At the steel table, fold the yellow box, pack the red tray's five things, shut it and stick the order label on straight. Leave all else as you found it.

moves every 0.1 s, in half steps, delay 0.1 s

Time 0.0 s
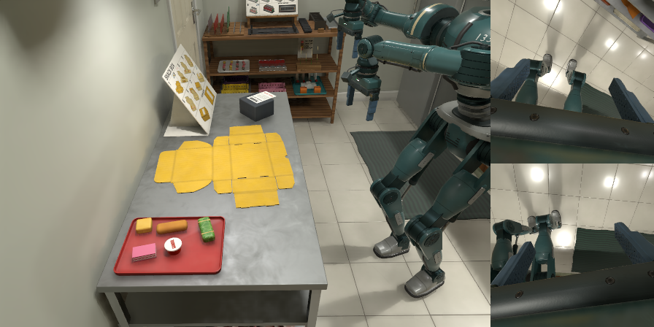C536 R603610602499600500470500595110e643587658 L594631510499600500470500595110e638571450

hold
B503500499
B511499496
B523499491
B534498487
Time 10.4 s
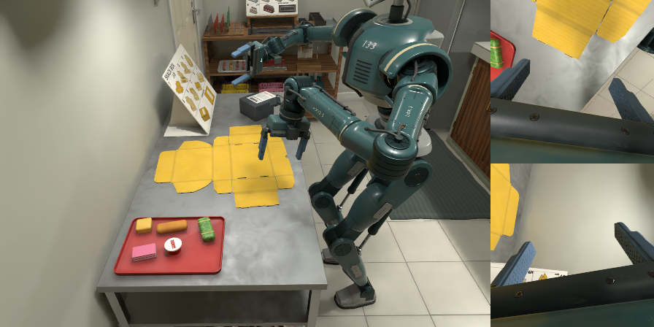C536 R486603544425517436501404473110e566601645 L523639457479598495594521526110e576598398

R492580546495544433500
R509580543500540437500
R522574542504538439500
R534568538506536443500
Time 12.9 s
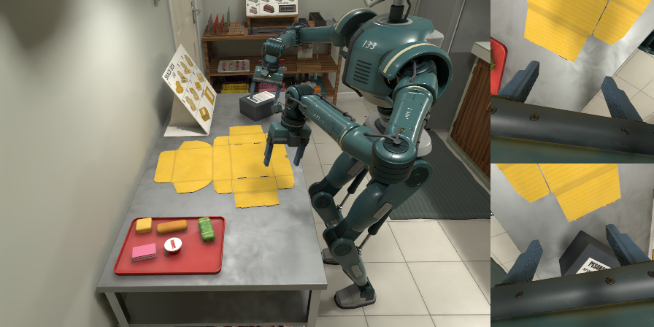C536 R515646570479598502403479508084e556601638 L525647458480598494594521526082e577601398

R515552489500502500460 L513554509500502500460
R515552489500500500460 L513554509500500500460
R515552489500500500460 L515556510500500500460
R515552489500500500460 L513554509500500500460
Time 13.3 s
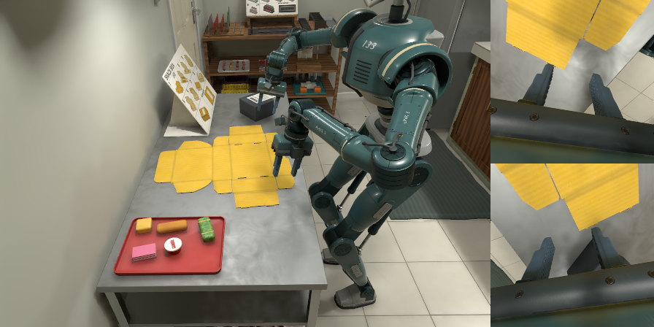C536 R518657567479598502403479508048e556606637 L528658460480598495595521525046e578605399

R514552488499500502460 L513554509500500500460e502516504
R514550490500500500465 L511554508500500500467
R513548492 L510552510
R507544493 L507546507
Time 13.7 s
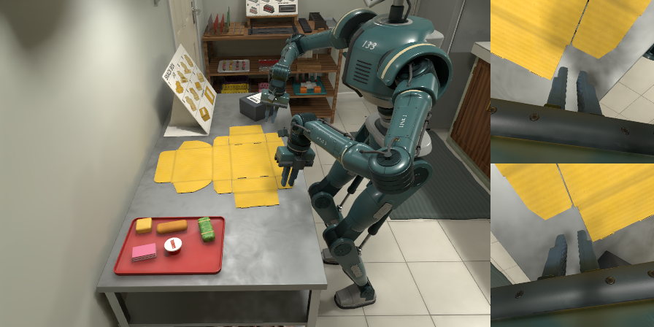C536 R520668565479598502403479508012e557611635 L530670462480598495595521525010e579609400

R505538493 L505538503
R502534497 L502534504
R501530498 L500530503
R501520498 L500520500
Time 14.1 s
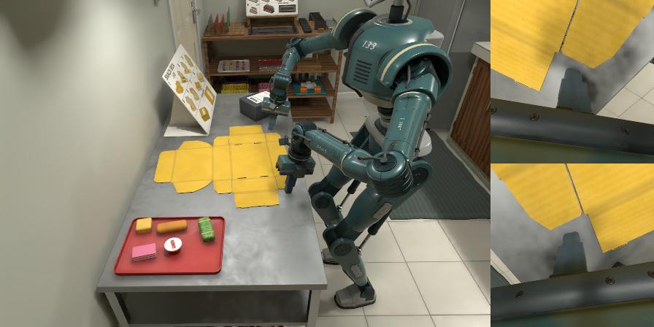C536 R521676564479598503403479508000e557614634 L531678463480598495595521525000e579613401

L500514500
hold
hold
R500506493 L500512507
R502504487 L500508514500502500500
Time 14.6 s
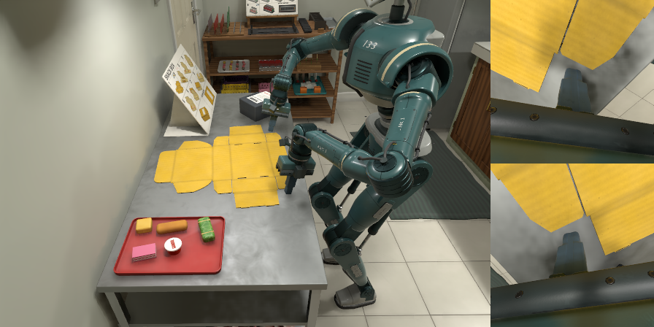C536 R521677564478598502403478508000e557615634 L531678463479598494595521525000e579614401

R502504480498500499500 L498506520
R503502478 L498502528
R503498482 L497498522
R501492488 L498492510
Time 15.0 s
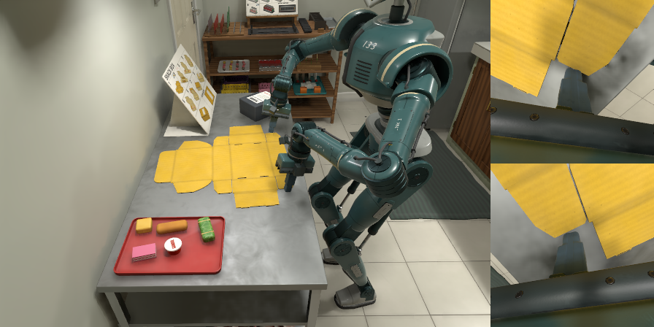C536 R522677561479598503403479509000e556616632 L531678466479598494595521524000e577615403

R500486490 L499486509
R501480488497500500500 L500480510
R502476487 L499476512
R501472484e488486496 L500472514
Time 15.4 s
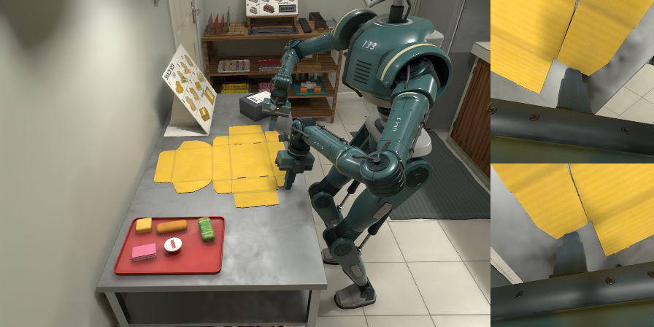C536 R522674561479598504403479509000e555616631 L531675466479598493595522524000e576614403

R502464477 L498464523
R502460470 L498460530
R504460459 L497460542
R503464451 L496464551
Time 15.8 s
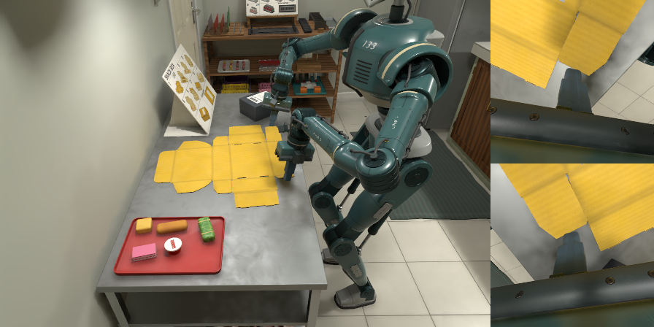C536 R522667558479598504403478509000e552613630 L531667469479598493595522524000e574613404

R504474439 L496472561
R504486435 L496486565
R504502432493500500500 L495502567507500497500e459510542
R504518435491500499500 L496516565511500498500e471516538
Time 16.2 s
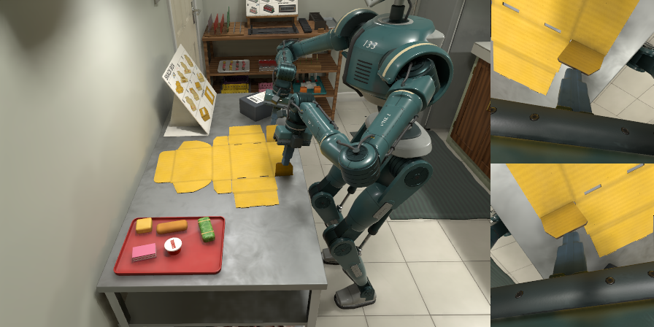C536 R523660546478598502403478509000e545614621 L530660481478597494594522524000e565614411

R504534442487500498500 L496532558514500498500
R502548452483500496500 L497546549516500499500
R501552464482500497500 L495544538519500501500
R504542473481500499500 L499540529520500502500
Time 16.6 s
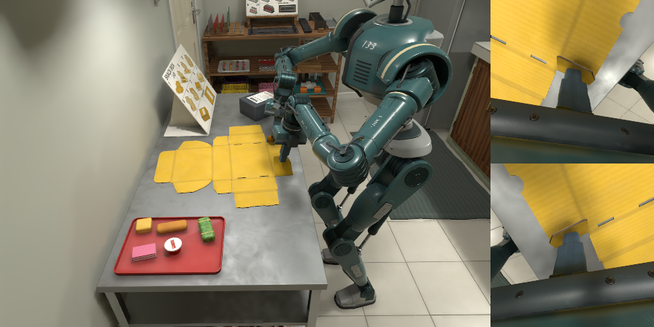C536 R524665535480598494403480510000e543619614 L529666491479598503595519526000e561618418

R504538481481500499500 L499538516518500503500
R501534488484500499500 L499534509516500501500
R501520496 L499520504
R500508500
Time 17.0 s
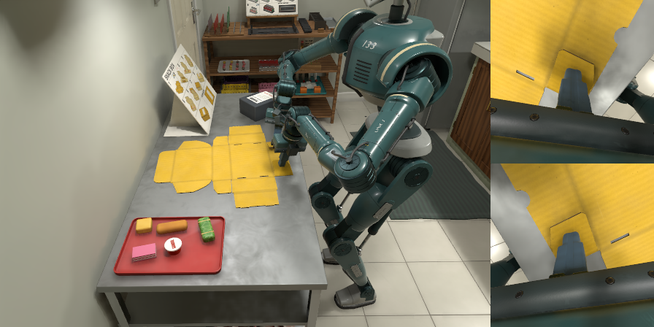C536 R524674531481596480402483513000e547624616 L528674496478596517594517528000e566623416

L500502500
hold
hold
hold
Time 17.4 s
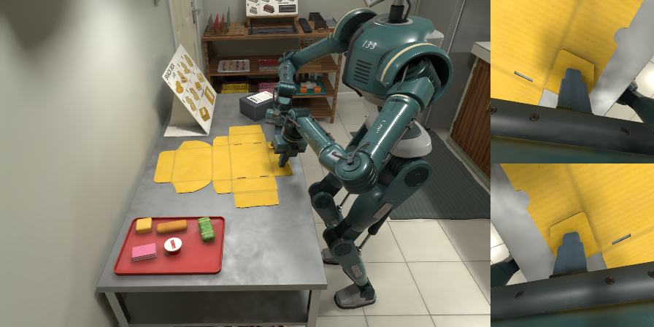C536 R524674531480596480402483513000e548624616 L528675496478596517594517528000e566623416

R484468516504500501500 L487468481496500499500
R465436532509500501500 L470436462490500500500
R444430542512500501500 L453428452488500499500
R433448544512500501500 L442446450488500499500
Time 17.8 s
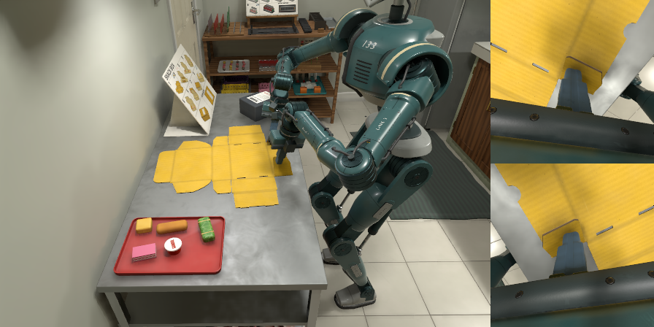C536 R520666535480597484402482512000e546620618 L525666491478597513594518528000e565619415

R421466543512500501500 L428466445488500499500
R414482543512500501500 L421482442488500499500
R411498543510500500500 L418498443488500499500
R411510543509500501500 L417510444490500500500
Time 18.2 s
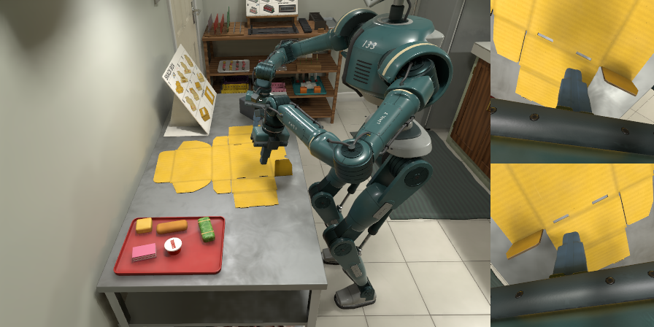C536 R503659544480598492402481511000e543613619 L510660479479598505595519526000e562612413

R413522541509500501500 L418522446493500500500
R412530539509500501500 L420530447493500500500
R412538539506500502500 L418538446492500501500
R414542540506500502500e484498474 L422542448492500501500
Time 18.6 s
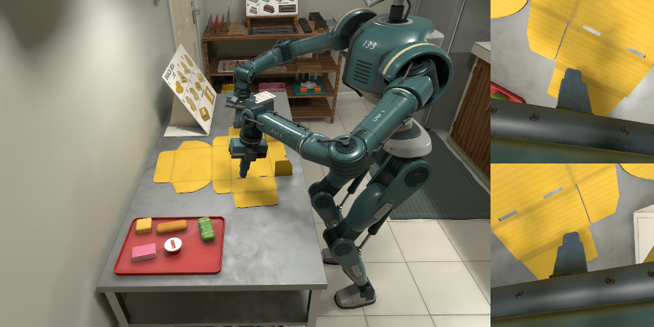C536 R487663552480598497402480510000e541612616 L495664469480598500595519525000e559611416

R427542535506500502500 L433542456494500501500e479502527
R443540526506500502500 L448542466494500501500e482502526
R468544514 L470542479
R488542504 L489542492
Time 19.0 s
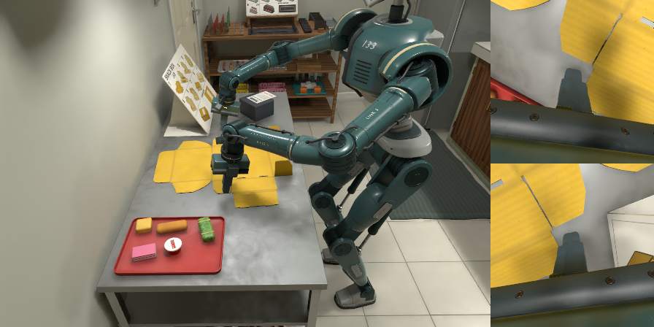C536 R471671559479598502403479509000e538612610 L481672460480598496595520524000e555611422

R500526500 L498528499
R500510500
hold
hold
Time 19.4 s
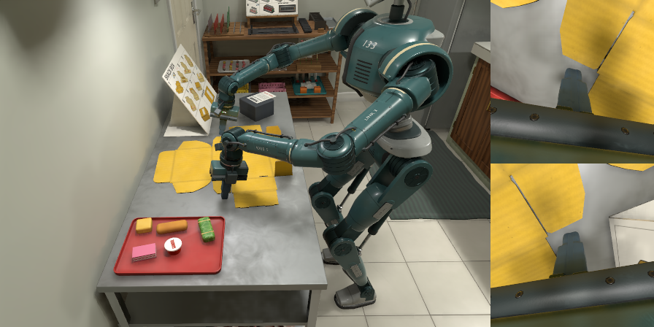C536 R469676560479598502403478509000e538614608 L479677459479598495595521524000e554614424

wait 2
R502506494 L500502507
R502506487 L499504516
R502508480 L497504522
R502508477 L497504522
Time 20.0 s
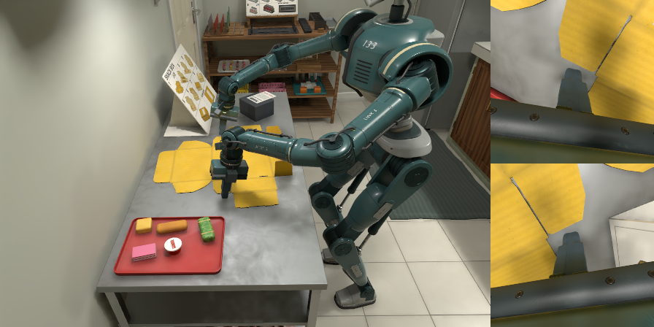C536 R469676559478598503403478509000e537614608 L479677460479598494595521524000e554614424

R502504480 L497500515
R503498485 L499494509
R502492487 L498488506
R502484487 L499480509
